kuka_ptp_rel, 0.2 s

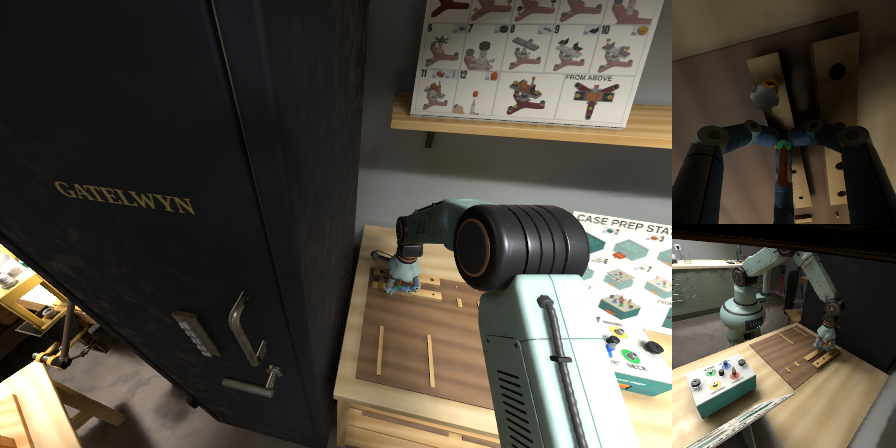R joints -12 47 82 -2 45 57, 563 126 884, 0 -1 -100, 73 -69 0, 11, tips 0 -14 133, 12 7 134, -11 6 134. Torso joints 305. Base. Camera 53 227 1567, 74 15 -65, 20 -98 0

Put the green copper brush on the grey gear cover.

PTP_REL {A1 0.00, A2 -0.05, A3 0.08, A4 0.00, A5 -0.04, A6 0.00}
GRIP(0.0)
SET_thumb({thumb_x 0.0, thumb_y 6.4, thumb_z -3.5})
SET_index({index_x -7.5, index_y -5.3, index_z -6.4})
SET_middle({middle_x 7.5, middle_y -4.4, middle_z -6.4})
